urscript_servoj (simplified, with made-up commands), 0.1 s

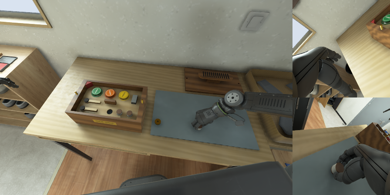R joints 78 78 -118 107 123 -42 -93, 338 -305 902, 0 0 -100, -5 100 0, 20, tips 13 24 104, 20 57 105, 5 56 105, -8 33 49, -18 33 45. L joints 125 86 -133 92 100 -46 -13, 500 479 1091, 0 0 -100, -97 26 0, 81, tips 13 10 103, 18 -89 104, 3 -90 105, -11 -90 102, -24 -88 86. Torso joints 836. Base. Head -9 54. Camera 125 -11 1496, 57 -9 -81, -15 -99 0
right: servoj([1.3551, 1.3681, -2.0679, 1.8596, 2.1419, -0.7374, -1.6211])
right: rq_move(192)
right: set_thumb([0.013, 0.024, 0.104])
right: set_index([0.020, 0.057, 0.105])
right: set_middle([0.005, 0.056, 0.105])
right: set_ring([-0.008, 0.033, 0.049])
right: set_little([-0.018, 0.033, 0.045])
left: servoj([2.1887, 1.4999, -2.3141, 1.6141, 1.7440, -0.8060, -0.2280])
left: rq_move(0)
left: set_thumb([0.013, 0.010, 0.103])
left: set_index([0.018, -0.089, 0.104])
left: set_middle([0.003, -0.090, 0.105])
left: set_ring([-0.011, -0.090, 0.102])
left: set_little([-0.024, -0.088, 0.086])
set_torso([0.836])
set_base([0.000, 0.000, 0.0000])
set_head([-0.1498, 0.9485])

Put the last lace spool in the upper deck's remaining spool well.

right: servoj([1.4170, 1.3803, -2.0523, 1.9662, 2.0427, -0.7228, -1.4068])
right: rq_move(238)
right: set_thumb([0.014, 0.034, 0.102])
right: set_index([0.020, 0.052, 0.104])
right: set_middle([0.005, 0.052, 0.104])
right: set_ring([-0.008, 0.034, 0.048])
right: set_little([-0.018, 0.034, 0.043])
set_head([-0.1475, 0.9473])
